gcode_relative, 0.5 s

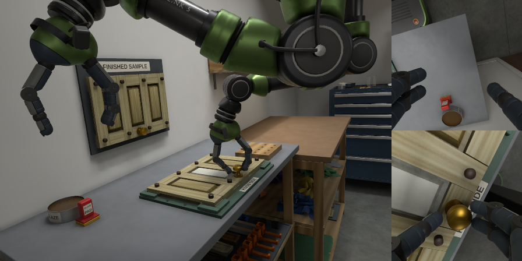R 341 -10 50, -21 -12 -97, -83 -50 24, 33, tips 0 -26 146, 12 24 146, -12 25 147. L 390 440 272, 0 0 -100, 36 93 0, 74, tips 0 46 146, 12 -45 147, -12 -45 146. Base. Camera 3 678 320, 56 -81 -19, -83 -55 -9

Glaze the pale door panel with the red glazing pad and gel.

T1 G91 G1 X0.2 Y-0.1 Z0.3 A0.0 B-0.1 C0.2 S23.0
T1 M100 (thumb) 0.0 4.8 0.0
T1 M100 (index) 0.0 -4.5 0.1
T1 M100 (middle) 0.0 -4.5 0.1
T2 G91 G1 X0.0 Y0.0 Z0.0 A0.0 B0.0 C0.0 S74.3
